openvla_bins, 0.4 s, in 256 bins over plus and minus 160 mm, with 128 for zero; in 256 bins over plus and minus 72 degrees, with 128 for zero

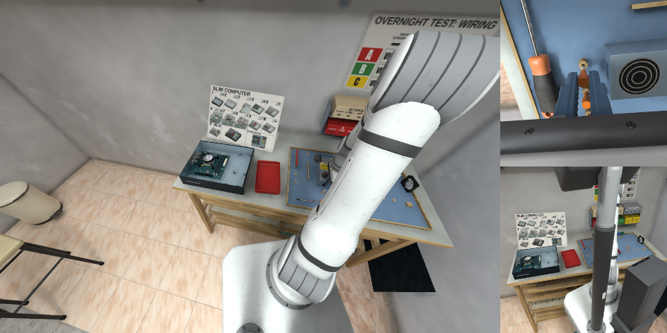R 341 82 734, 0 65 76, 21 -74 63, 12. Base. Camera 1536, 0 -65 -76

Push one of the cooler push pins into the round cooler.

128 123 122 128 128 128 0 128 128 128
